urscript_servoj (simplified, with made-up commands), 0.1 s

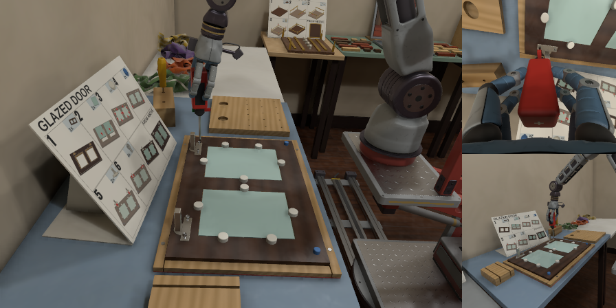R joints 1 20 104 2 44 -101, 869 -3 1012, 22 2 -98, -15 99 -1, 35, tips 18 -25 146, 18 26 146, -18 26 146, -18 -24 146. Torso joints 367. Base. Camera 800 875 1356, -3 -85 -53, -100 0 5
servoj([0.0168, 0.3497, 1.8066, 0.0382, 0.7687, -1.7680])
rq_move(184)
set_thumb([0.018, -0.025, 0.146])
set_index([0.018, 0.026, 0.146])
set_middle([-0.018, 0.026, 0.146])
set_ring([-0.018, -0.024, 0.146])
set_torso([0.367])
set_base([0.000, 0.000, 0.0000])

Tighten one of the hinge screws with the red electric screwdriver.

servoj([0.0169, 0.3609, 1.8163, 0.0418, 0.7512, -1.7697])
rq_move(214)
set_thumb([0.018, 0.004, 0.133])
set_index([0.018, -0.014, 0.126])
set_middle([-0.018, -0.014, 0.126])
set_ring([-0.018, 0.015, 0.127])
